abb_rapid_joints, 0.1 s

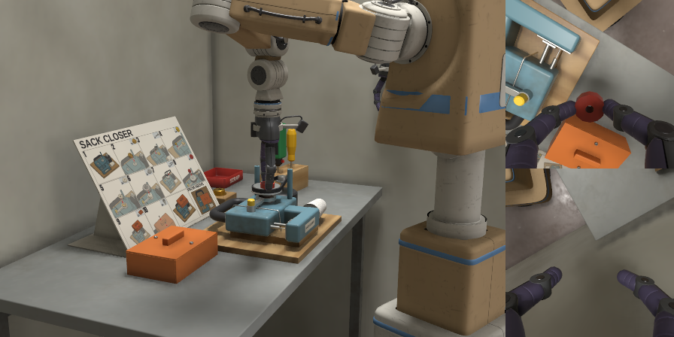R joints 113 35 -124 68 -75 22 129, 483 -396 250, 5 -2 -100, 99 -14 5, 58, tips 0 -38 146, 0 37 147. L joints 108 49 -120 131 -70 -2 134, 291 305 171, 1 0 -100, -82 57 -1, 24, tips 0 21 146, 0 -20 147. Torso joints 597. Base. Camera -679 1217 512, 72 -65 -23, -67 -74 0
T_ROB_R: MoveAbsJ [113.3,34.9,-124.5,68.4,-75.1,22.4,129.4], vmax, fine, tool0;
T_ROB_R: g_MoveTo 57.9;
T_ROB_R: Set_thumb [0.0,-37.5,146.0];
T_ROB_R: Set_index [0.0,37.0,146.6];
T_ROB_L: MoveAbsJ [108.4,48.9,-120.1,131.4,-69.9,-2.2,134.4], vmax, fine, tool0;
T_ROB_L: g_MoveTo 24.1;
T_ROB_L: Set_thumb [0.0,20.5,145.6];
T_ROB_L: Set_index [0.0,-20.2,146.6];
Set_torso [597.2];
Set_base [0.0,0.0,0.0];

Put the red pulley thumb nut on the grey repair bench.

T_ROB_R: MoveAbsJ [113.2,34.8,-124.5,68.3,-75.1,22.4,129.4], vmax, fine, tool0;
T_ROB_R: g_MoveTo 58.3;
T_ROB_R: Set_thumb [0.0,-37.7,145.8];
T_ROB_R: Set_index [0.0,37.5,146.8];
T_ROB_L: MoveAbsJ [104.6,55.3,-123.3,134.3,-68.7,-9.0,122.0], vmax, fine, tool0;
T_ROB_L: g_MoveTo 9.5;
T_ROB_L: Set_thumb [0.0,5.7,140.0];
T_ROB_L: Set_index [0.0,2.9,137.3];
